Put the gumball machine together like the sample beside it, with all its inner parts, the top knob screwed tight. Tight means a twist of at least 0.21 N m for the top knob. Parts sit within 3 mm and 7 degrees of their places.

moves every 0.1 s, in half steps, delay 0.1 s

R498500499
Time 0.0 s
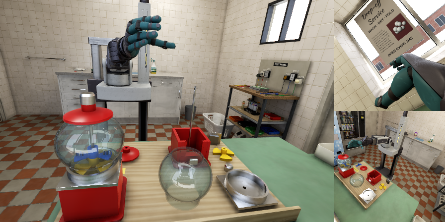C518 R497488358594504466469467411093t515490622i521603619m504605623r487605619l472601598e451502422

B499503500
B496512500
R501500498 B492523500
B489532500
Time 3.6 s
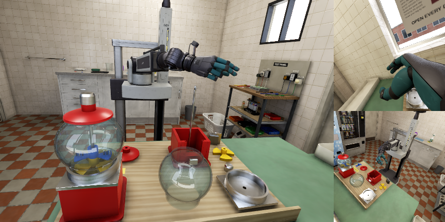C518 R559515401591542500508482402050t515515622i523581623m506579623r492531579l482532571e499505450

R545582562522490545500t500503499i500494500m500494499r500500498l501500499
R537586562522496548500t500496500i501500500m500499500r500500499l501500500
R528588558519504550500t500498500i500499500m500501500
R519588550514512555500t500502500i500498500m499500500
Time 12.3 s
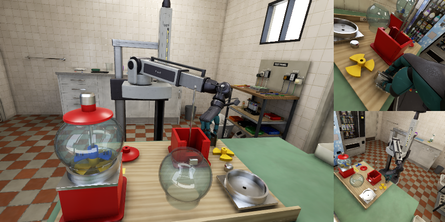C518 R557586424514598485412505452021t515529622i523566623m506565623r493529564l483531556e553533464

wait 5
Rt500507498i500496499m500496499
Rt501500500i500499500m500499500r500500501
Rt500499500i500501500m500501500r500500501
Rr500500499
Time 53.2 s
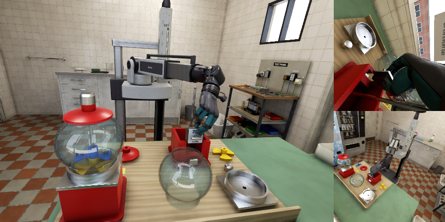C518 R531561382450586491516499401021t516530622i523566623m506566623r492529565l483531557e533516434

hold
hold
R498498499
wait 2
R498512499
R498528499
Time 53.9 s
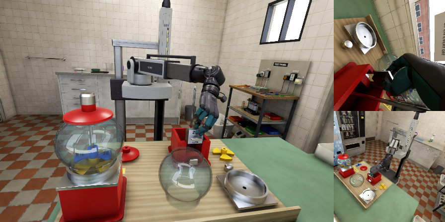C518 R531563382450586491516499401021t515530622i523566623m506566623r492529565l483531557e534517434

R498538499
R498540499
R498538499
R498530499t499515495i500493499
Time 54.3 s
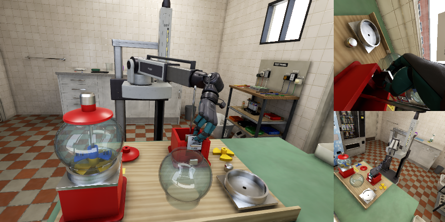C518 R531570383450586491516499401021t515530622i523566623m506566623r492529565l483531557e534524434

R498522499
R498516499
R498508499
hold
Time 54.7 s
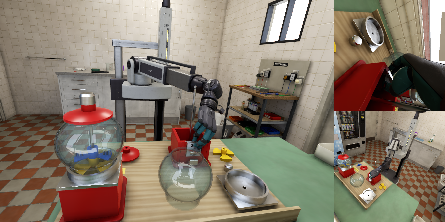C518 R531575383450586491516499401021t515530622i524566623m506566623r492529565l483531557e534527434

R498502499
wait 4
Rt500508498i499496499m500496499r500500499
Rt501500500i500499500m500499500r500500499l499500500
R498500499t500499500i500501500m500501500r499500500l499500500
Rr499500500l501500500
Rt500499500i500501500m500501500r501500500l501500500
R498498499i500501500m500501500r501500500
R498484499t500495500i500505500m500505500r500500501l500500501
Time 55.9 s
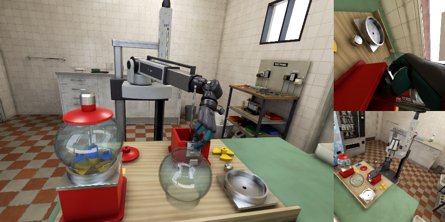C518 R531575383450586491516499401025t515528622i524569623m506569623r493529565l483531556e534527434

R497468496t500494500i500506500r499500503l500500506
R502454488i500504500r499502509l500499507
R509448478i500501500l500501507
R528460467498506495500r499501506l500501504
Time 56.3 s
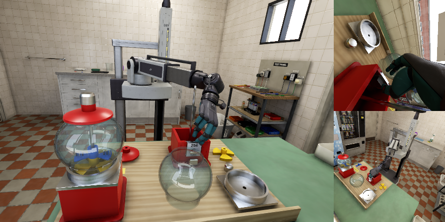C518 R533565379450586491515499401036t515522622i524574623m506573623r492530573l483531564e535519432

R550482461498514487500r500501504l500501503
R568498461497520480500r500501503l500501502
R574508466494522477500r500501503l500501506
R577512470494524477500
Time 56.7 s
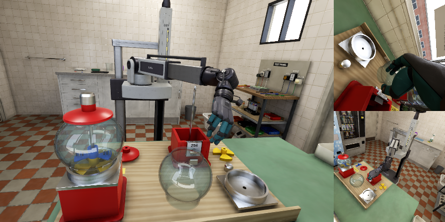C518 R546564373461592495501495400036t515522622i524574623m506573623r492531577l482532567e547517423

R577512470492524476500
R576512472491524475500
R572516474490524477500
R560526480489524478500
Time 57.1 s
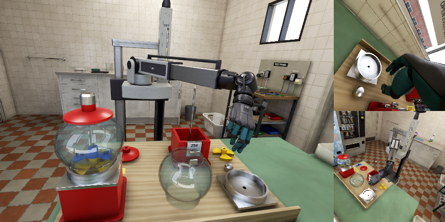C518 R564568367476597494481490402036t515522622i524574623m506573623r491532579l482532570e561520417

R545538483489522478500
R526552489489522478500
R511560497490520481500
R503550499491514486500
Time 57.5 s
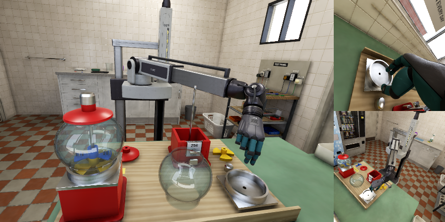C518 R571579364490599489463486408036t515522622i524574623m506573623r491532579l482532570e567530416

R500532500493510492500
R497516501
hold
hold
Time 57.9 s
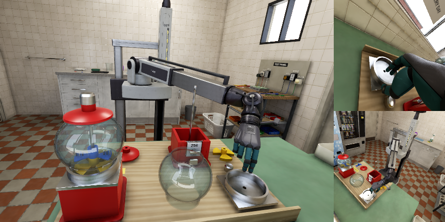C518 R572584364493599486458484410036t515522622i524574623m506573623r491532579l482532570e567535416

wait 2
R499500497501500498500
hold
R498498499
hold
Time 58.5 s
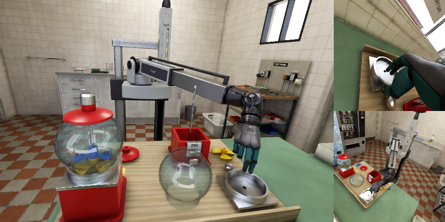C518 R572584364493599487458485410036t515522622i524574623m506573623r491532579l482532570e567534416

hold
R498512499t500502500i500497500m500497500
R497522501t500505500i500494500m500494500
R497526501t501506499i499497500m500496499r500499498l500501500
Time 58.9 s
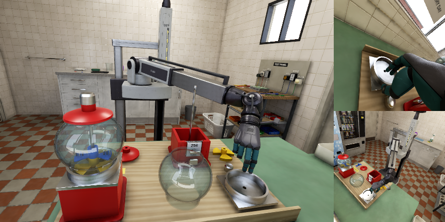C518 R572585364493599487458485410033t515523622i524572623m506572623r491532579l482532570e567536416

R498526499t500501500i500498500r500500499l500501501
R498526499t500500499i500498500m500498500
R498522499t500505499i500495499m500496499r500500498l500500499
Rt500501500i500499500m500499500r500500499l500500501
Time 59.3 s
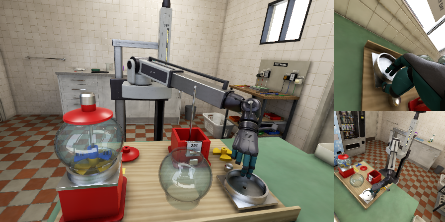C518 R571591364493599487458485410026t515527621i524568623m506568623r491532579l482532570e567541416

R498504499t500501500i500499500m500499500l500500501
Rt500498501i500502500m500502500
Rm500501500
Rt500497502
Rt499496502
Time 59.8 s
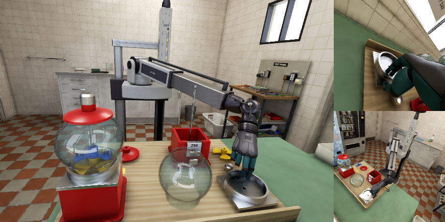C518 R571591364494599487458485410023t515530621i524568623m506567622r491532578l482532570e567541416

hold
Rt499495501
hold
Rt499494501
Rt500498501m500499500
R499506497t500502501i500497500m500496500
R500508496
R498508495t500503500i500497500m500496500
Rt500503500i500496500m500496500
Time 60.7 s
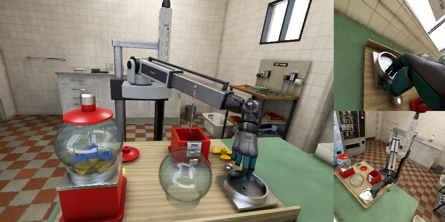C518 R572591364494599487458485410017t515532622i524565623m506564622r491532578l482532570e567541416

Rt500503500m500496500
Rt500502501i500496500m500496501
Rt500502501i500496499m500496500
Rt500502501i500495499m500501500
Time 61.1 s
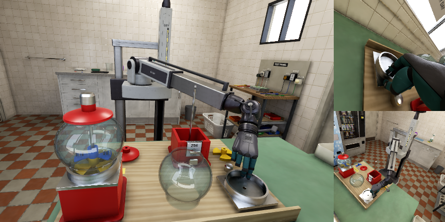C518 R572591364494599487458485410009t515536621i524561623m506560623r491532578l482532570e567541416

Rt500502500i500497499m500501499
R499506497t500503501i500504501
hold
Rt500501499i499501500m500498499
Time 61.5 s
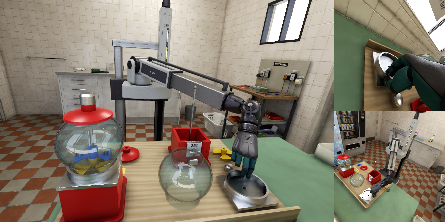C518 R572592364494599487458485410006t515540621i524561623m506561623r491532578l482532570e567541416

Rt502511494i499493498m499492497r500499497l501500498
Rt503520489i498488497m499486494r500499496l501499496
Rt503523487i498488496m499485493r500499496l502499496
R498502499497500501500t503522488r500499496l502499496
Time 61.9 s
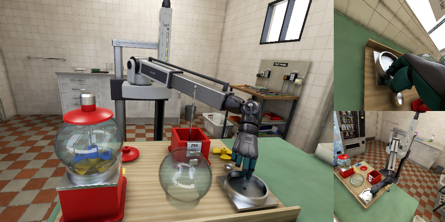C518 R572592364494599486458485410001t516543620i523559622m506559622r492531576l482532567e567542416

R498500499491500504500i498489496r500499496l502500496
R499498502482500509500r500499496l501499496
R500498504476500512500m499485493r500499496l501499496
R500496504470500514500t503521489r500499496l500499496
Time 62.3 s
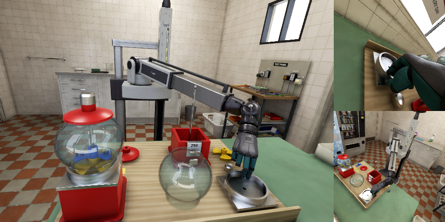C518 R572592364489597477459475412001t516543619i522559622m507559622r492530572l484531562e569546421

R501492503468500515500r500499496
R500486504468500515500i499487496r500499496
R499460502479500509500r500500496l500501499
R499430502491500504500
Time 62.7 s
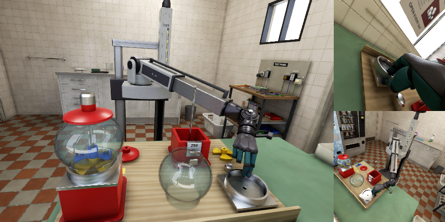C518 R572588364479587456464451421002t516543619i523561623m509560623r492528567l483530558e571551427

R500404500t502520490m496483491r500500497l500501499
R500394500497502501500
R498392499r500500497
R498392499
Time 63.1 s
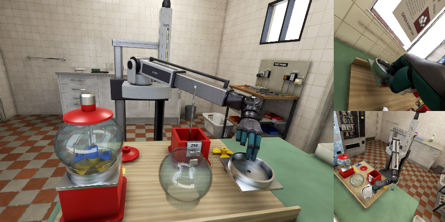C518 R572569364479587455463450421002t515543620i523561622m505560623r492529565l483531557e572533428

R498392499
R497392501500502500500
R496392503
R492394507
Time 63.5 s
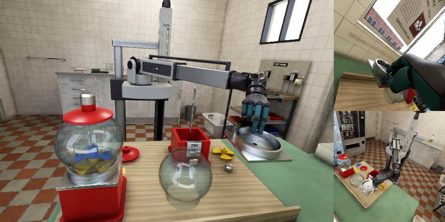C518 R572545364478587456462451421002t515543620i523561622m504559623r492529564l483531556e572512428

R478400520
R465410536
R451424551497502501500
R442440564
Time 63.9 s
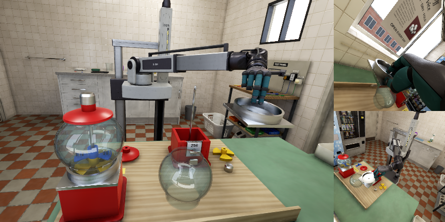C518 R567525370479587456462451421002t515542620i523561622m504559623r492529564l483531556e565495435

R437452569
R434456570
R432458570499502502500
R433458571
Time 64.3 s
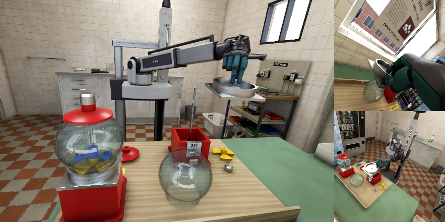C518 R553514385478587456462451422002t515542620i523561622m504559623r492529564l483531556e551488450

R433458571
R434462570499502502500t503520490m501483490
R439482565
R448504556
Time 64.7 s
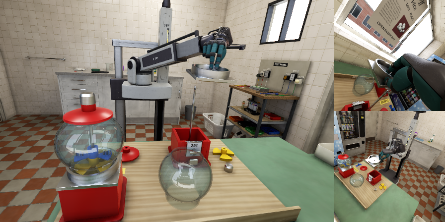C518 R539506401478587456461451422002t516542620i524560622m509559623r492529564l483531556e538483465

R466522534
R485530512
R497522501
hold
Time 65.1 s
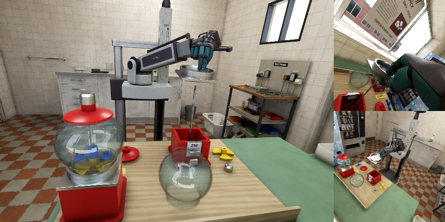C518 R533511408477587456461451422003t516542620i524560622m510559623r492529564l483531556e534487470

hold
hold
hold
hold
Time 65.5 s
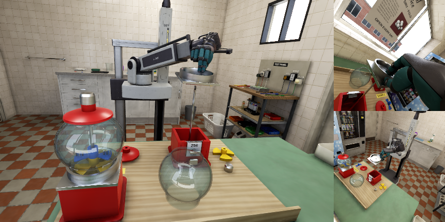C518 R533511408477587456461451422003t516542620i524560622m510559623r492529564l483531556e534487470

R496498498497502501500
hold
hold
R497504501494500499500
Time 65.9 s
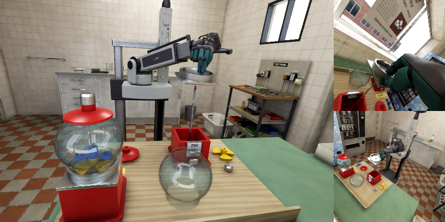C518 R533511408477587456460450423003t516542620i524560622m510559623r492529564l483531556e534488470

R497512501488498496500t503520490m495482490
R495516502486498493500
R495516502484500492500
R497514501488500496500
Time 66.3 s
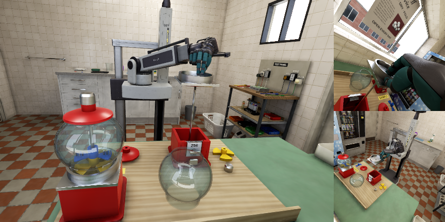C518 R532515408481583448458445428003t515541620i523560622m508559623r492529564l483531556e532493473

R498514499494500499500
R498512499
R496510498
R498510499
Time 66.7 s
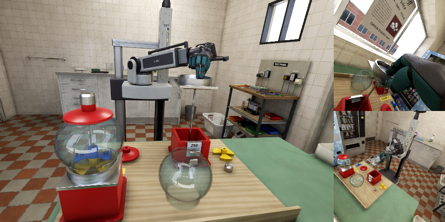C518 R532518408482582446458444429003t515541620i523560622m508558623r492529564l483531556e531497474

R498510499
hold
R496502498
hold
